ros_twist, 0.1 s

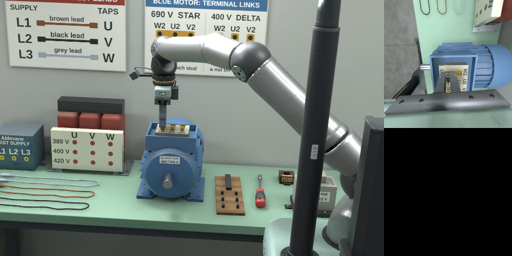R 411 518 245, 0 0 -100, 100 7 0, 9. Camera -1182 352 800, 94 5 -34, 6 -100 4

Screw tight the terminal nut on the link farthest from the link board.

twist: {linear: {x: 0.000, y: 0.000, z: 0.000}, angular: {x: 0.01, y: 0.01, z: -1.22}}
gripper: {position: 0.019}
